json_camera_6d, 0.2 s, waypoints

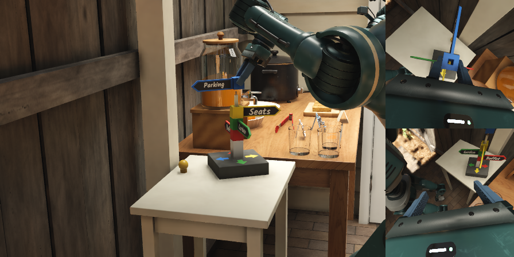R 494 -210 1583, -62 72 -29, -58 -18 80, 110. L 143 -149 1607, -54 84 8, -19 -21 96, 33. Base. Camera 529, -3 -97 -24
{"right": {"position": [0.494, -0.210, 1.583], "rotation": [-0.526, -0.666, -0.529, -0.578, -0.176, 0.797], "gripper": 0.110}, "left": {"position": [0.143, -0.149, 1.607], "rotation": [-0.819, -0.504, -0.273, -0.188, -0.214, 0.959], "gripper": 0.033}, "base": [0.000, 0.000, 0.000]}

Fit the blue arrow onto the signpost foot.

{"right": {"position": [0.495, -0.210, 1.583], "rotation": [-0.527, -0.666, -0.529, -0.578, -0.176, 0.797], "gripper": 0.110}, "left": {"position": [0.138, -0.142, 1.605], "rotation": [-0.819, -0.505, -0.272, -0.188, -0.212, 0.959], "gripper": 0.000}, "base": [0.000, 0.000, 0.000]}
